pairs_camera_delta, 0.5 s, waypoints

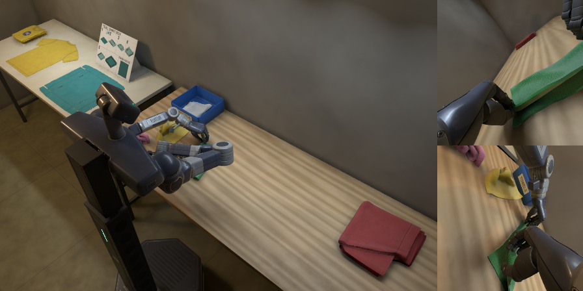R -193 97 1991, 32 74 59, 14 -65 74, 31, tips 15 24 124, 21 69 125, 4 71 126, -13 70 122, -27 72 109. L -83 -21 2157, 41 74 54, -84 8 53, 0, tips 14 -41 125, 20 -52 126, 4 -52 125, -12 -47 122, -28 -49 109. Base. Camera 2305, -6 -72 -69

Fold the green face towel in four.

R: position x=-6 y=-12 z=-20 rotation rx=+2.6 ry=-5.2 rz=+5.1 grip=-1 thumb thumb_x=+0 thumb_y=+0 thumb_z=+0 index index_x=+0 index_y=+2 index_z=+0 middle middle_x=+1 middle_y=-3 middle_z=-1 ring ring_x=+0 ring_y=+0 ring_z=+0 little little_x=+0 little_y=+0 little_z=+0 | L: position x=+0 y=+0 z=+0 grip=+1 thumb thumb_x=+5 thumb_y=-34 thumb_z=-17 index index_x=-1 index_y=+19 index_z=-9 middle middle_x=+1 middle_y=+10 middle_z=-5 ring ring_x=+0 ring_y=+0 ring_z=+0 little little_x=+1 little_y=-1 little_z=+0 | base forward=+0 left=+0 turn_left=+0.0
